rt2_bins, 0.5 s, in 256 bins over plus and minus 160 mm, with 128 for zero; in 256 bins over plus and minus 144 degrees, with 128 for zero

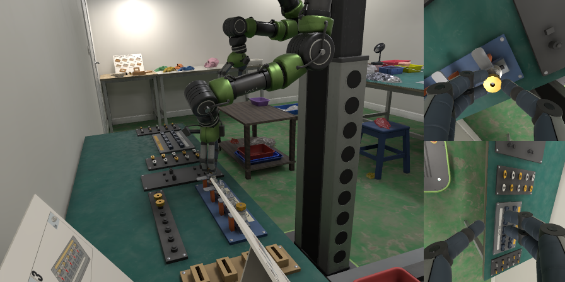R 224 -198 248, 47 7 -88, 87 12 48, 26, tips 0 -22 145, 12 21 147, -12 21 147. L 429 161 70, 2 1 -100, -59 -81 -2, 16, tips 0 17 145, 12 -17 147, -12 -16 146. Base. Camera 707 1006 450, -30 -90 -31, -94 33 -6

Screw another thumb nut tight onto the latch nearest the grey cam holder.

0 128 128 128 128 128 128 203 128 128 128 128 128 128 128 128 128 127 130 128 132 125 78 254 128 128 128 128 128 128 128 128 128 128 128 128
